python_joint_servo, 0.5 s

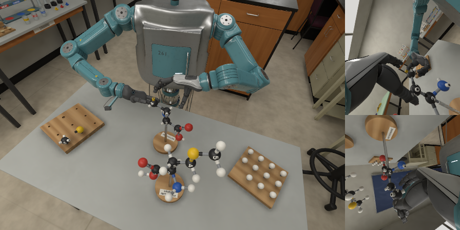R joints 52 54 -69 113 -21 26 -48, 455 -48 251, 59 72 38, -51 69 -52, 44, tips 14 18 124, 24 76 125, 6 76 126. L joints 66 34 -45 101 106 -64 -51, 464 30 299, 18 -49 -85, 19 87 -46, 96, tips 15 11 123, 24 -105 124, 7 -105 126. Torso joints 353. Base. Camera 951 66 779, -64 -3 -77, -10 99 5
right.servo_j([0.916, 0.950, -1.196, 1.976, -0.360, 0.449, -0.836])
right.gripper.move(0.044)
right.move_thumb(0.014, 0.018, 0.124)
right.move_index(0.024, 0.076, 0.125)
right.move_middle(0.006, 0.076, 0.126)
left.servo_j([1.147, 0.593, -0.778, 1.769, 1.848, -1.120, -0.889])
left.gripper.move(0.096)
left.move_thumb(0.015, 0.011, 0.123)
left.move_index(0.024, -0.105, 0.124)
left.move_middle(0.007, -0.105, 0.126)
torso.move(0.353)
base.move(0.000, 0.000, 0.000)

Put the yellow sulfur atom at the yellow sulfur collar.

right.servo_j([0.541, 1.081, -0.888, 2.150, -0.185, 0.215, -0.993])
right.move_thumb(0.014, 0.017, 0.124)
right.move_middle(0.006, 0.075, 0.125)
left.servo_j([1.185, 0.563, -0.812, 1.777, 1.795, -1.156, -0.957])
left.move_thumb(0.015, 0.012, 0.124)
left.move_index(0.024, -0.105, 0.125)
left.move_middle(0.007, -0.106, 0.126)
